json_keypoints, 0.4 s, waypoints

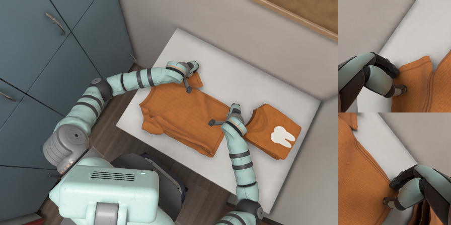R 554 -76 18, 0 0 -100, 97 25 0, 24, tips 13 21 104, 18 58 105, 3 58 105. L 590 168 18, 0 1 -100, -100 3 0, 26, tips 13 -20 105, 18 -59 105, 4 -59 105. Base. Camera 190 -46 1146, 18 15 -97, 64 -76 0
{"right": {"points": [554.5, -75.4, 138.0, 533.1, -80.9, 18.0, 575.7, -70.1, 18.0], "thumb": [12.8, 21.2, 104.3], "index": [17.9, 57.5, 105.3], "middle": [3.3, 58.0, 105.0]}, "left": {"points": [589.5, 167.1, 138.0, 566.7, 168.6, 18.0, 612.7, 167.1, 18.0], "thumb": [13.1, -20.3, 104.7], "index": [17.6, -58.9, 105.5], "middle": [3.6, -58.9, 105.2]}, "base": [0.0, 0.0, 0.000]}

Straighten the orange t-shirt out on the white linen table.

{"right": {"points": [554.5, -75.6, 133.9, 533.0, -81.2, 13.9, 575.9, -70.4, 13.9], "thumb": [12.9, 20.9, 104.3], "index": [17.9, 57.2, 105.5], "middle": [3.3, 58.5, 105.0]}, "left": {"points": [589.3, 167.1, 133.2, 566.4, 168.5, 13.1, 612.6, 167.0, 13.2], "thumb": [13.0, -20.4, 104.7], "index": [17.6, -59.0, 105.5], "middle": [3.6, -58.9, 105.3]}, "base": [0.1, 0.0, 0.000]}
